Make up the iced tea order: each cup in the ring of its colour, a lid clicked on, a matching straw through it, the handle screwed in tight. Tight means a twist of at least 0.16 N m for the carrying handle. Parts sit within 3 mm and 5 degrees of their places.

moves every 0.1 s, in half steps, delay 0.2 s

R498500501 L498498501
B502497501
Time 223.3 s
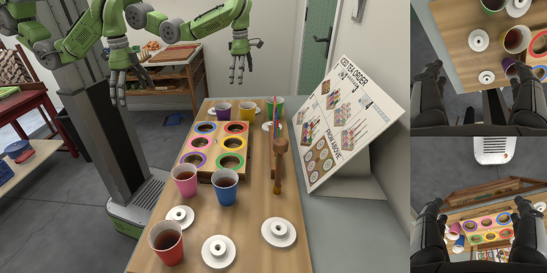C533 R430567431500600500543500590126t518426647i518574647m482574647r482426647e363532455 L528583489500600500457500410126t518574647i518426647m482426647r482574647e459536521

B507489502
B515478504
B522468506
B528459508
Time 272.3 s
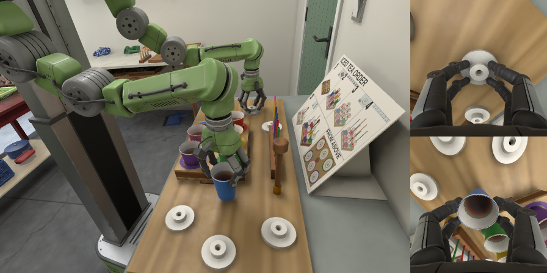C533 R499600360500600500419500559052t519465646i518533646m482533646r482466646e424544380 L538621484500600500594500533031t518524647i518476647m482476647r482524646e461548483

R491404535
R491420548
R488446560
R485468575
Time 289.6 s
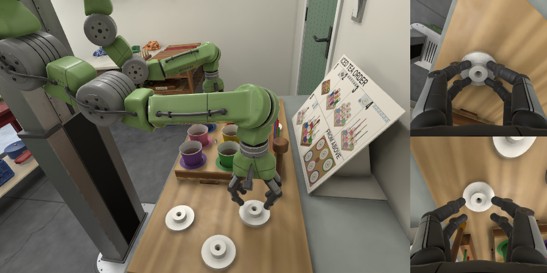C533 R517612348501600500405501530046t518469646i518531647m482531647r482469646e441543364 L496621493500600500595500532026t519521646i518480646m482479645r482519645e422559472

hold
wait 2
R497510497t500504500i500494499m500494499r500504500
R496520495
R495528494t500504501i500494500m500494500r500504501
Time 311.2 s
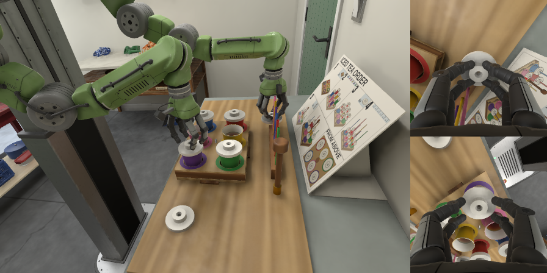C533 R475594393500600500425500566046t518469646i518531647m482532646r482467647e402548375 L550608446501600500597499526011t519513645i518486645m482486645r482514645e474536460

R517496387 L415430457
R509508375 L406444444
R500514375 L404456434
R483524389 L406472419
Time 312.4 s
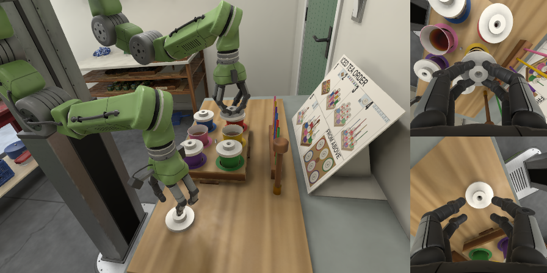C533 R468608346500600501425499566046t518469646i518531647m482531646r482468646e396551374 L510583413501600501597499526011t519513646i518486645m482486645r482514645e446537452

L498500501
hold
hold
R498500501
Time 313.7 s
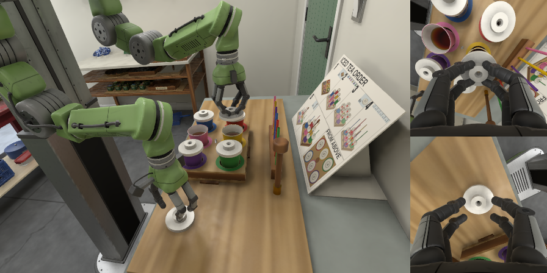C533 R467612346500600500425500566046t518469646i518531647m482531646r482468646e395552375 L509582412500600500597500526011t519513646i518486645m482486645r482514645e446536452

hold
hold
R499506503t500504500i500495500m500495500r500505500 L498508501
R499516503 L498522501i501508497m501508497r501493498
R500524500t500504500i500495500m500495500r500505500 L498534501
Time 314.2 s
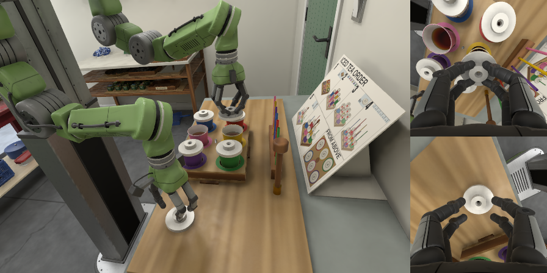C533 R467612346500600500425500566046t518469646i518531647m482531646r482468646e395552375 L509582412500600500597500526011t518513645i518486645m482486645r482514645e445536452

R500528500t500504500i500496500m500496500r500504500e502500499 L499544503i501507497m501508497r501494498
R498528501i500495499m500495499r500505499 L499546503
R499522503t500501500i500498500m500499500r500502500 L498540501t500494497i501507497m501507497r501494498
R498512501t500502499i500496499m500497499r500503499 L498530501
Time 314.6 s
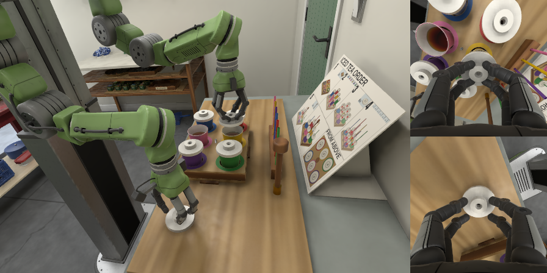C533 R467617346500600500425500566036t518474646i518526647m482525646r482474646e395553374 L509589412500600500597500526011t518513645i518486645m482486645r482514645e445539453

R498506501t500506499i500491498m500492498r500508498 L496520502i501507497m501508496r501493497
Rt500501500i500498500m500498500r500502500 L498514501t499493497i501508497m501509496r501493497
Rt500498501i500503501m500503501r500497501e502498499 L498512501e500514500
L498514501
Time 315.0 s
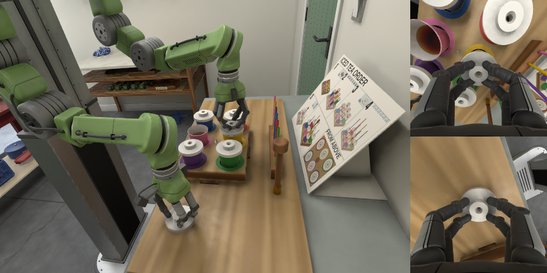C533 R467621346500600500425500566027t518478645i518521645m482521645r482479645e395553374 L509596412500600500597500526011t519513645i518486645m482486645r482514645e444542453

Ri500504501 L497516503
L497520503
L497528503
L497532503t500494498i500510497r500492497
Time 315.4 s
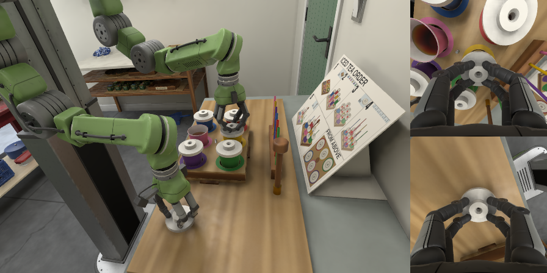C533 R467621346500600500425500566031t518476646i518523646m482523646r482476646e395553374 L509598412501600500597499526011t518513645i518486645m482486645r482513645e444544453

L497532503
hold
hold
hold
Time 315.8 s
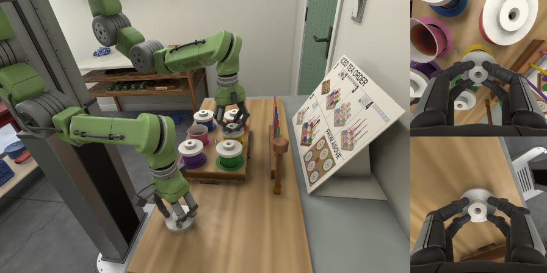C533 R466621346500600500425500566032t518476646i518524647m482523646r482476646e396553374 L510598412502600500597498525011t519513644i518485644m482486644r482513644e445544453

hold
R504500500
R509502500
hold
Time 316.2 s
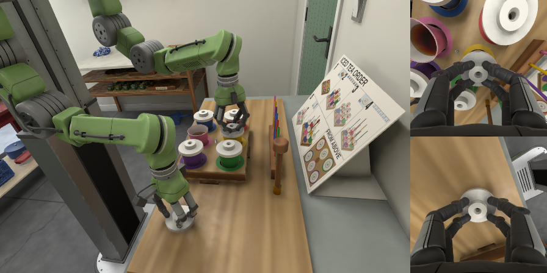C533 R466621346500600500425500566032t518476646i518524647m482524646r482476646e396553374 L510598412501600500597499525011t519513644i518485644m482486644r482513644e445544453

hold
hold
Rt500503500i500496500m500497500r500503500 L495516504t500496499i500507498m500506498r500495498
Rt500504500i500495500m500496500r500504500 L495502504t500499500i500502500m500502500r500499500
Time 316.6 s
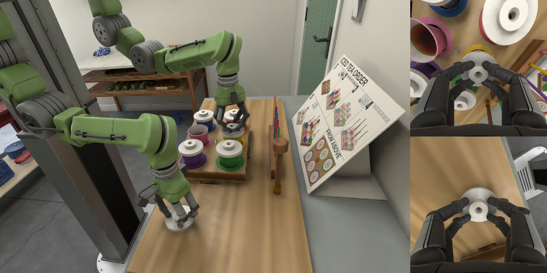C533 R467621346500600500425500566032t518476646i518524647m482524646r482476646e396553374 L510598412501600500597499525011t519513644i518485644m482486644r482513644e445544453

Rt500504500r500504500 L497498503t500501500i500499500m500499500r500501500
Rt500504500i500495500m500496500r500504500 Lt500501500i500498500m500498500r500501500
Rt500504500i500499500m500496500r500504500 Lt500502500i500498500m500498500r500502500
Rt500501500i500498499m500499500r500501500 Lt500503500i500498500m500498500r500503500
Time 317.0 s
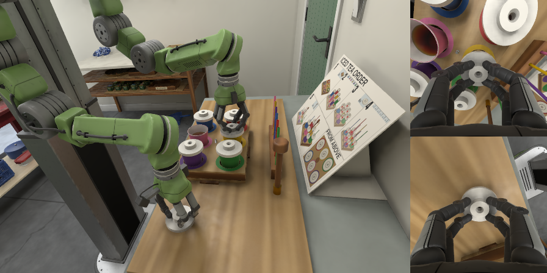C533 R468621346500600500425500566026t518480646i518522647m482520646r482479646e396553374 L509598412500600500597500525013t519514645i518485645m482485645r482514645e444544453

Rt500503499i500493498m500495499r500505499 Lt500508501i500493501m500493501r500507501
R498496501t500506497i500487496m500491496r500510496 Lt499510501i500491501m500491501r500510502
R499482503t500507498m500491497r500510497 L500496500t499510501i500494501r500510502
R502464504t500504499i500494498m500494498r500506498 L498490501t499508501i500496501m500494501r500506501
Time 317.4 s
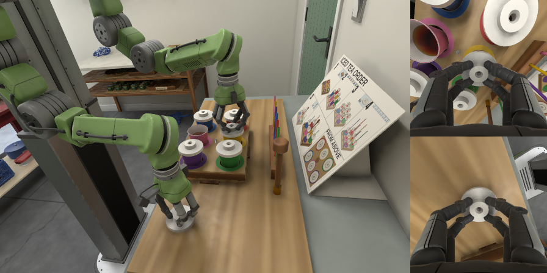C533 R468621346500600500425500566020t518483646i518519646m482517646r482483646e396553374 L509598413500600500597500526020t519518645i518482645m482482645r482517645e444544453

R506436508t500504499i500494498m500494499r500507498 L498478501t500502501m500498501r500503501
R511414515t500504498i500493498m500494498r500508497 L499462503497496499500t500498501m500500501r500500501
R522406530 L506440508493484499500r500499500
R534410542t500505498i500491497m500492497r500509497 L515424518489472496500t500498500
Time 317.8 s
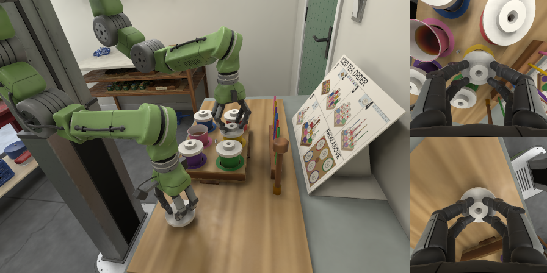C533 R468613347500600500425500566013t519485645i518514645m482514645r482485645e396551374 L509596412500600500597500526037t518528646i518475646m482474646r482526646e444543453

R544420559t500506498i500490496m500491496r500510496 L533420534484460494500
R551432574t500507498i500489496m500490496r500511496 L551430549481450491500
R551444589 L566448563482446489500
R549454599 L573466568483446488500
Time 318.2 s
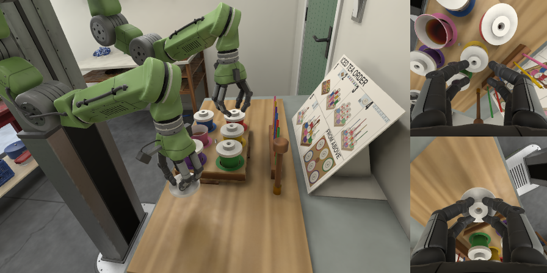C533 R475595355500600499425501566012t519486645i518514645m482513645r482486645e401546373 L513582416504600493590499543034t518525647i518475646m482475647r482525646e445538456

R538466608 L567480560486458489500
R527476613 L551490549491470491500
R513484617 L533496534497482493500
R500488621 L517498519
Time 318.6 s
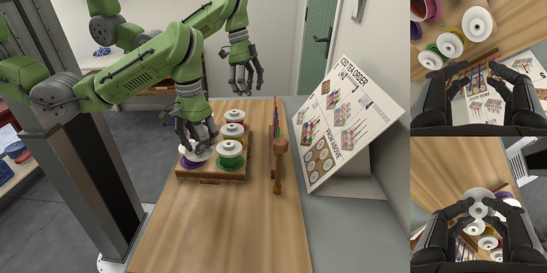C533 R485585375500600499425500566012t519486645i518514645m482513645r482486645e410542374 L528573428516597484569501573034t518525647i518475646m482475647r482525646e448537461

R486494620 L506500508
R477496614 L499500503500498500500
R473498596 L497498499
R475500575
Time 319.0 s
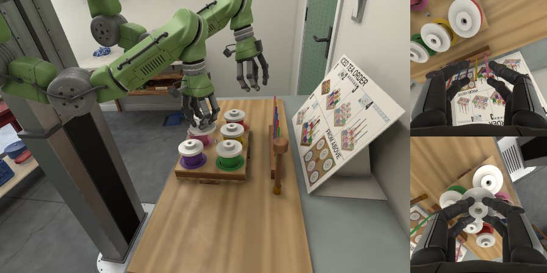C533 R486583400500600499425501566012t519486645i518514645m482513645r482486645e415542379 L533573433520597484563500578034t518525647i518475646m482475647r482525646e450537462

R480502548
R486500528t499505498i501492497m501493498r501509497
R492498510t499503499i501494498m501496499r501506498
hold
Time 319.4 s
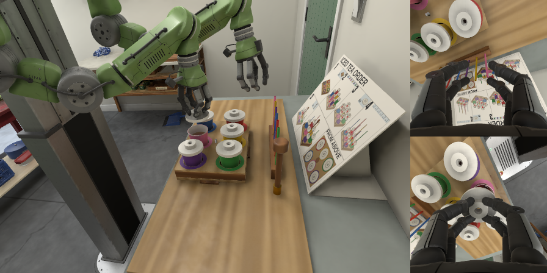C533 R481583417500600499425501566012t519486645i518514645m482513645r482486645e416543384 L533573433520597484562500579034t518525647i518475646m482475647r482525646e450537462

R497500499m501495498
Ri501493497
hold
hold
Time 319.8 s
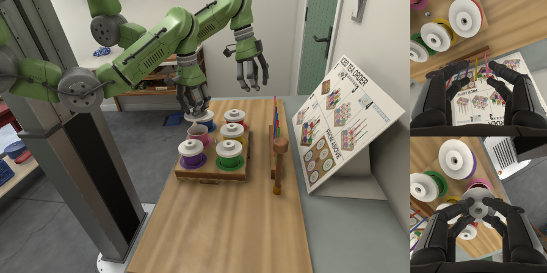C533 R481582418500600500425500566013t519486646i518514645m482514645r482486645e416543384 L533573433520597484562500579034t518525647i518475646m482475647r482525646e450537462

hold
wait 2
R495498498
R493498499 L497500497
hold
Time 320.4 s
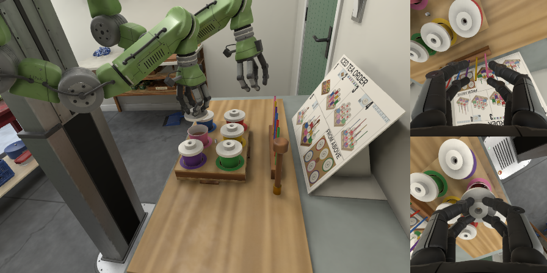C533 R481582418500600500425500566013t518485646i518514645m482514645r482486645e416543384 L533573433520597484562500579034t518525647i518475646m482475647r482525646e450537462

L497498499
hold
hold
R497512499e496498495
R496526500e497496497 Le502506499
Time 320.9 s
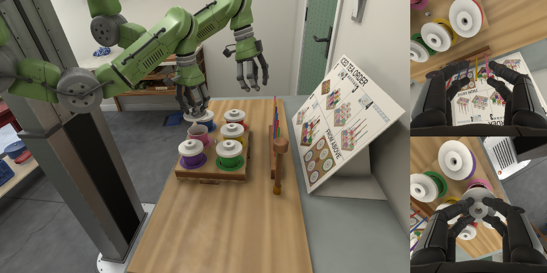C533 R480582418500600500425500566013t518485646i518514645m482514645r482486645e415543384 L533573433520597484562500579034t518525647i518475646m482475647r482525646e450537462

R495540498
R497548497
R499544498
R497538499t500505498i501493497m501494498r501507497
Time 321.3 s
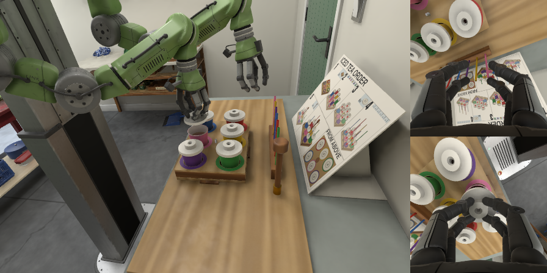C533 R480588418499600500425500566013t518485646i518514645m482514645r482486645e414543383 L533573433520597484562500579034t518525647i518475646m482475647r482525646e450538462

R497526499t500504498m501495498
R497518499m501495498
R497514499i501493498r501506498
R497512499i501493498m501495499r501506498
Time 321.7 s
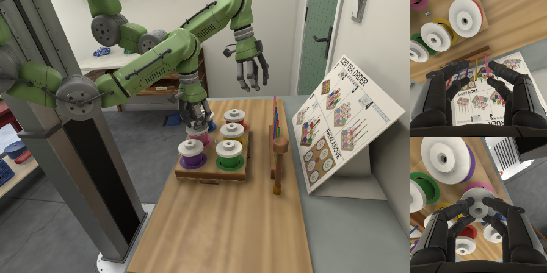C533 R480596418500600500425500566013t519486645i518514645m482514645r482486645e413547382 L533573433520597484562500579034t518525647i518475646m482475647r482525646e450538462

R497514499
R497516499i501492497m501494498r501507497
R497524499t499505499i501491497m501492498r501509497
R497530499t500506498i500490496m500490496r500510496
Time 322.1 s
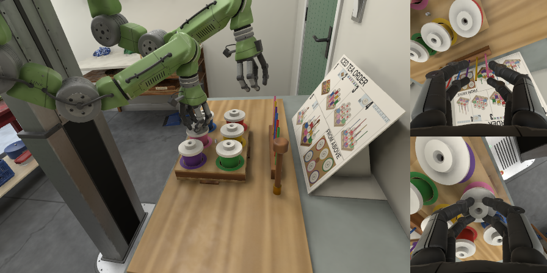C533 R480598418500600500425500566013t519486645i518514645m482514645r482486645e413548382 L533573433520597484562500579034t518525647i518475646m482475647r482525646e450538462

R497532499t500507498i500489496m500490496r500511496
R497534499
hold
hold
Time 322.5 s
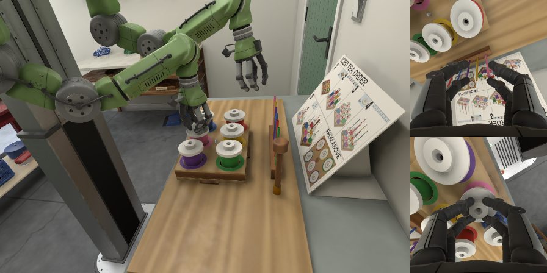C533 R480598418501600500425501566012t519486644i518514644m482513644r482486645e413549382 L532573433520597484562500579034t518525647i518475646m482475647r482525646e450538462

R495516498t500503499i500494498m500495498r500505498 L524502496t500494500i500504500m500505500r500496500
R495502498t500499500i500499500m500499500r500500501 L547504488500498500500
R497498499i500501500m500501500r500499500 L576506479500494500500t500494500m500505500r500496500
Rt500499500i500502500m500502500r500499500 L589512473499492498500i500504500m500504500r500496500
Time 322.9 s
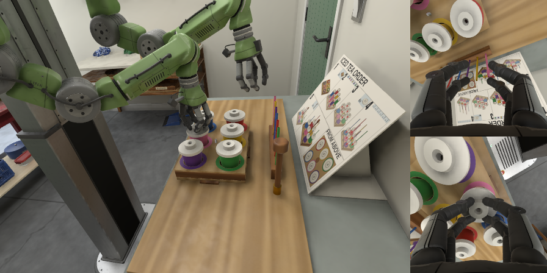C533 R480598418501600499425501566012t519486645i518514644m482513644r482486645e413549382 L534573433520597484562500579032t518523647i518475646m482476647r482524646e451537461

Rt500498500i500502500m500502500r500498500 L567524478501494497500i500504500m500503500r500496500
Rt500497500i500503500m500503500r500497500 L534538487t500498500i500501500r500499500
Rt500492501i500507501m500508501r500492501 L511538495t500495498i500505498m500507498r500494498
R496498500i500510502m500510502r500490502 L502528499t501500500i500501501m500501500r500499500
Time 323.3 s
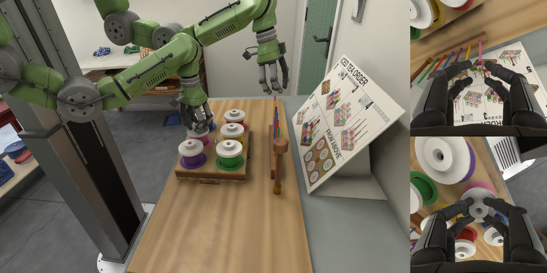C533 R480598418500600500425500566016t519484644i518516644m482515644r482485645e413549382 L550577428520597485559501581021t518518647i518480646m482481647r482519646e465533457

R497496499t499495502i500506502m500507502r500489502 L498514501t500502500i500501501
R499490498t499497501m500505501r500491501 L498504501499498498500t500503501
R500474500502502499500m500502501r500496501
R503456497m500501500r500501500e508494503 Lm500499500e500498500
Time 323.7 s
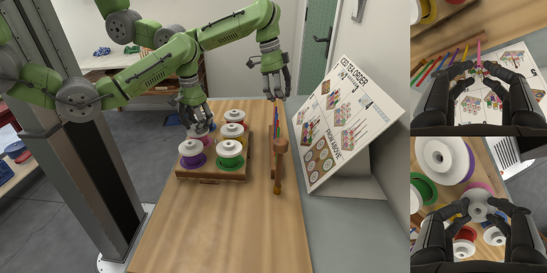C533 R479598418500600500425500566032t519477646i518525646m482524646r482476646e413548382 L552583428521597485558500581018t519516646i518482646m482484646r482517646e465534457

R515438489502506499500m500499500r500503500
R533426481503512497500m500499500
R555430466504518494500r500502500
R577442452506522493500
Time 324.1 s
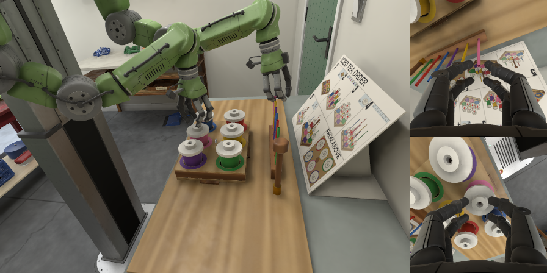C533 R481589417501600501427500568034t518475646i518525647m482526647r482473647e414547382 L552583428521597485558500582019t518518647i518483647m482483646r482517646e465534457

R594456442507528492500
R605466437508532490500
R611478435507532486500 L497500499
R612484432506532484500
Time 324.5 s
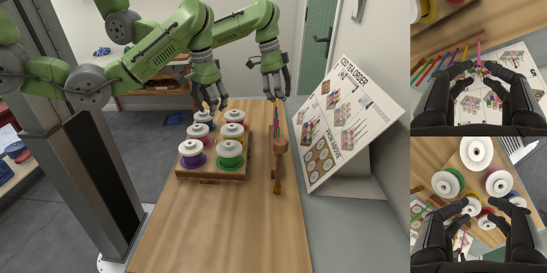C533 R497577408506600505439500579034t518475646i518525647m482525647r482475647e424541383 L552583428521597485558500582019t518518647i518483647m482483646r482517646e465534457

R610490433506532484500
R610496433506532484500
R605504437505528487500
R595514444503522488500
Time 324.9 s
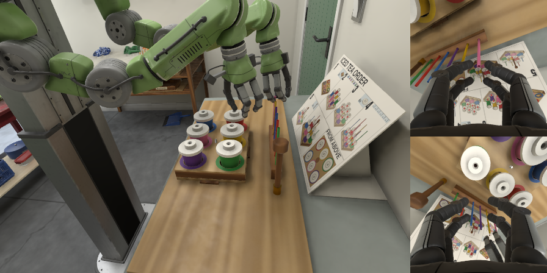C533 R521574394516598508458500591034t518475646i518525647m482525647r482475647e440539380 L552583428521597485558500582019t518518647i518483647m482483646r482517646e465534457

R564530462500514491500
R533542481499508494500
R510540493
R498528501500500496500
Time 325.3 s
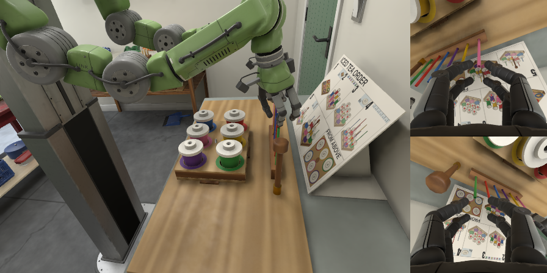C533 R541577383523597507473499596034t518475646i518525647m482525647r482475647e452536376 L552583427521597485558500582019t518518647i518483647m482483646r482517646e465534457

R495516502
hold
hold
hold
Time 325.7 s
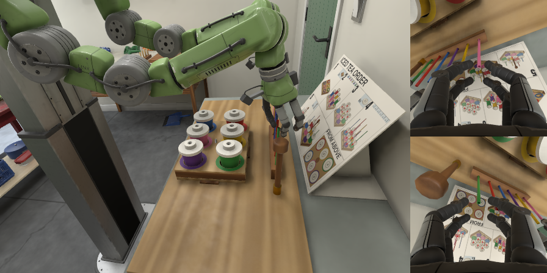C533 R543583382525597507475500597034t518475646i518525647m482525647r482475647e451538375 L552583428521597485558500582019t518518647i518483647m482483646r482517646e465535457

hold
hold
hold
hold
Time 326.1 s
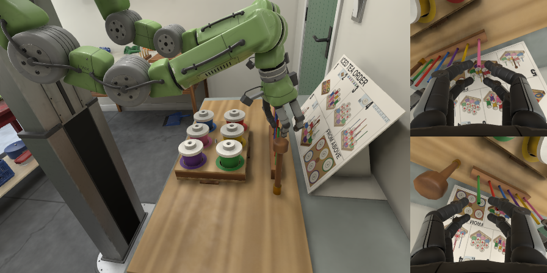C533 R543583382525597507474500597034t518475646i518525647m482525647r482475647e451538375 L552583428521597485558500582019t518518647i518483647m482483646r482517646e465534457

L498502501t500497500i500503500m500502500r500498500
L498504501t500495500i500505500m500505500r500496500
L498504501t500495500i500505500
L496504502t500495500i500505500m500505500r500496500
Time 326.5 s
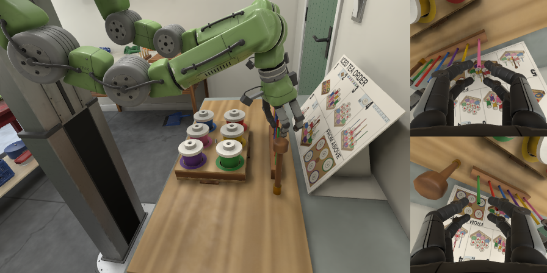C533 R543583382525597507474500597034t518475646i518525647m482525647r482475647e451538376 L552584428521597485558500582018t518517647i518483647m482483646r482517646e465535457

Lt500495500i500505500m500505500r500496500
Lt500495500i500505500m500505500r500496500
Li500503500m500505500r500496500
Lt500500499i500501499m500505500r500496500
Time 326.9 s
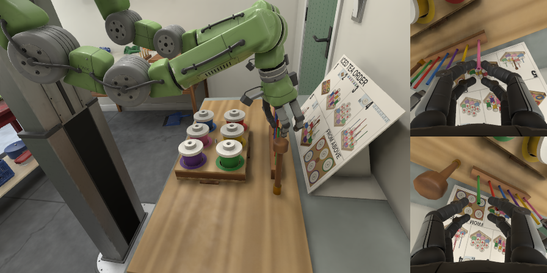C533 R543583382525597507474500597034t518475646i518525647m482525647r482475647e451538375 L552585428521597485558500582005t518510647i518489647m482489647r482512646e464535457

Lm500504500r500496500
Lr500495500
Lt500496499i500505499m500503499r500497499
L497494499t500495499i500506499m500504498r500497498
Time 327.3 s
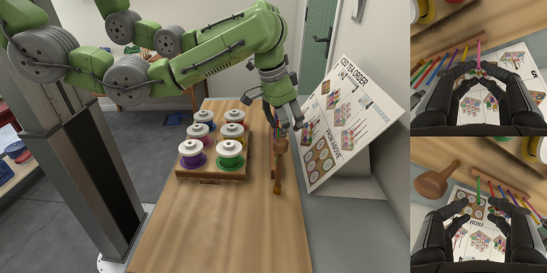C533 R543583382525597507474500597034t518475646i518525647m482525647r482475647e451538375 L552585428521597485558500582005t518510647i518489647m482494647r482508647e464535457

L497478499
L497458499i500506498
L496430500
L488410499
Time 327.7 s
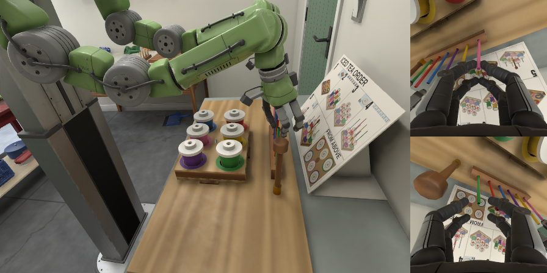C533 R543583382525597507474500597034t518475646i518525647m482525647r482475647e451538375 L552583428521597485558500582003t518509647i518490647m482494647r482508646e465534457

L470410496
L448424491
L422438487
L400448484e440500503
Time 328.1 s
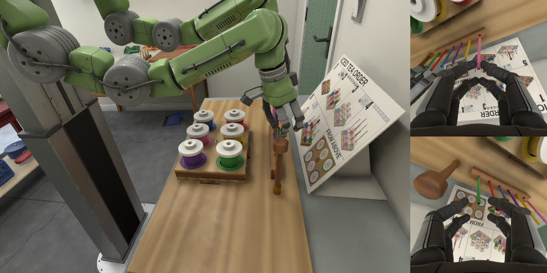C533 R543583382525597507474500597034t518475646i518525647m482525647r482475647e451538376 L549567427522596485558500582003t518509647i518490647m482495647r482508646e464529457

L384460480e427508504
L376470477
L371480477
L369488478
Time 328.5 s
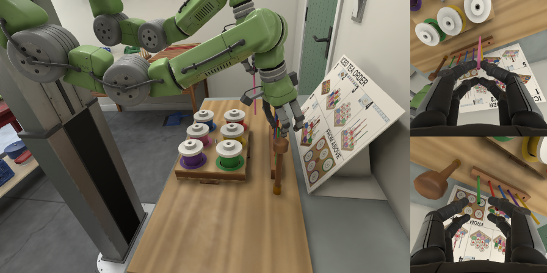C533 R543583382525597507474500597034t518475646i518525647m482525647r482475647e451538375 L530556424523596485557499582003t518509647i518490647m482495647r482508646e451529458

L369492478e417506524
L375496480e425508527
L389498482e439508525
Re502500499 L410500486e457508522
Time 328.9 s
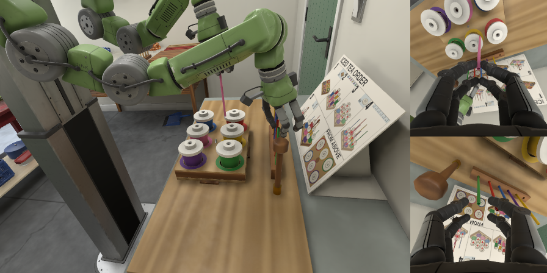C533 R543583382525597507474500597034t518475646i518525647m482525647r482475647e451538375 L504552419523596485557499582003t518509647i518490647m482495647r482508646e431531462

Re502498499 L439502490e475506513
L464502494
L483502497
L493500499
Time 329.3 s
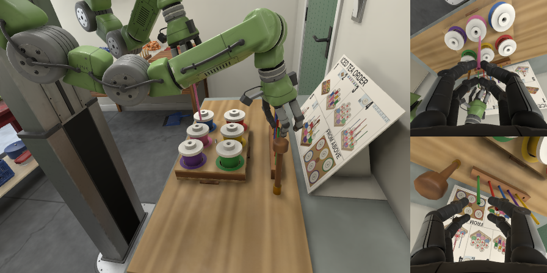C533 R543583382525597507474500597034t518475646i518525647m482525647r482475647e451538375 L485552417523596485558499582003t518509647i518490647m482495647r482508646e421533467

hold
hold
hold
R498498501
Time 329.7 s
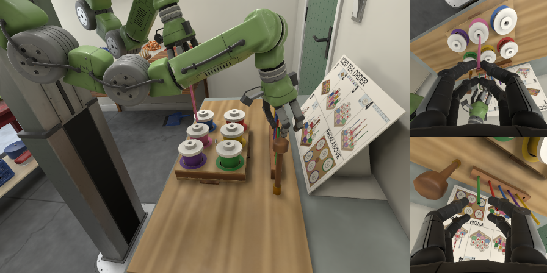C533 R543583382525597507474500597034t518475646i518525647m482525647r482475647e451538375 L483552416522597485558500582003t518509647i518490647m482495647r482508646e420533468

hold
hold
L497502497
L494508496
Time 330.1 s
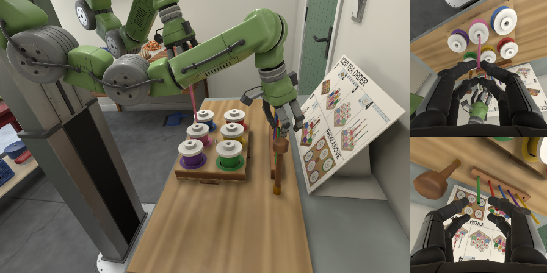C533 R543583382525597507474500597034t518475646i518525647m482525647r482475647e451538376 L483552416521597485558500582003t518509647i518490647m482495647r482508646e420533468

L494512496
L494514496
L495516498
L497518499
